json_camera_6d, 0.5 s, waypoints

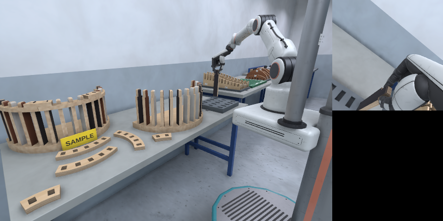R 449 -344 1511, 1 95 33, -72 -22 66, 7, tips 21 47 176, 23 86 178, 9 64 90, -14 61 80, -31 60 72. Base. Camera 402, -2 -95 -31
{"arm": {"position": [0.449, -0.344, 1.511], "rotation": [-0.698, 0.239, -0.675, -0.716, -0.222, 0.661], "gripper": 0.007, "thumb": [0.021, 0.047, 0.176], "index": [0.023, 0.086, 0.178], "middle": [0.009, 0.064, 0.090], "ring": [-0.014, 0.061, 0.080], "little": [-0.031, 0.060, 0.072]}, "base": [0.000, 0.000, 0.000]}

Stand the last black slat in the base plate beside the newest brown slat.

{"arm": {"position": [0.340, -0.331, 1.435], "rotation": [-0.219, 0.314, -0.924, -0.976, -0.063, 0.209], "gripper": 0.000, "thumb": [0.023, 0.069, 0.169], "index": [0.026, 0.064, 0.170], "middle": [0.009, 0.064, 0.089], "ring": [-0.014, 0.061, 0.079], "little": [-0.031, 0.060, 0.072]}, "base": [0.000, 0.000, 0.000]}
